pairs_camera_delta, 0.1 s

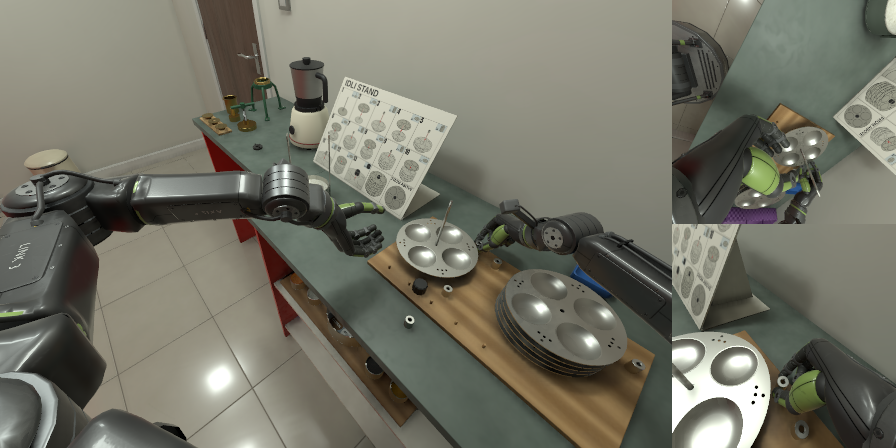R 357 51 697, -37 56 74, 34 -65 68, 4, tips 15 33 124, 15 61 125, 7 43 72, -10 40 64, -22 39 58. L 79 -7 562, 89 -16 42, 16 -76 -63, 35, tips 15 -22 124, 21 -72 125, 4 -72 125, -12 -72 122, -27 -75 109. Base. Camera 544, 0 -73 -69

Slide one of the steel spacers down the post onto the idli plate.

R: position x=+1 y=-3 z=-3 grip=-4 thumb thumb_x=+1 thumb_y=+9 thumb_z=-2 index index_x=+1 index_y=-8 index_z=-2 middle middle_x=+0 middle_y=+0 middle_z=-3 ring ring_x=+0 ring_y=+0 ring_z=-3 little little_x=+1 little_y=+0 little_z=-1 | L: position x=+0 y=+0 z=+0 grip=-1 thumb thumb_x=+0 thumb_y=+0 thumb_z=+0 index index_x=+0 index_y=+0 index_z=+0 middle middle_x=+0 middle_y=+0 middle_z=+0 ring ring_x=+0 ring_y=+0 ring_z=+0 little little_x=+0 little_y=+0 little_z=+0 | base forward=+0 left=+0 turn_left=+0.0
